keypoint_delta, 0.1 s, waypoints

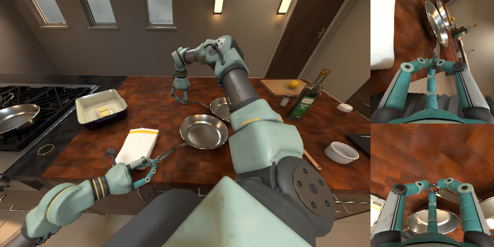R -21 428 661, 0 100 0, 100 0 -4, 22, tips 0 -17 145, 18 11 145, -16 10 146. L -118 431 242, 73 31 61, 25 -95 19, 1, tips 0 9 145, 7 -6 146, -4 -5 146. Camera 509, 0 68 73, 100 0 0

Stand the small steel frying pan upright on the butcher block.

R500499500515500499483500501t500503499i485494492m516498493 L487500488502495502499508499t500486492i481513485m519513486
